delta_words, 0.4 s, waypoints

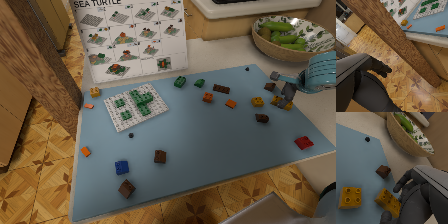R 391 415 376, 0 100 0, 56 0 83, 27, tips 16 18 106, 17 76 108, 7 44 74. L -471 333 42, 0 100 0, -1 0 -100, 96, tips 15 12 123, 21 -106 124, 4 -106 125. Base. Head -24 52. Camera 471, 0 79 61, 100 0 0

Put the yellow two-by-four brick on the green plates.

R right 23 down 22 away 11 tipaway 0 open 1t500500500i500500500m500500500 L right 0 B500500500
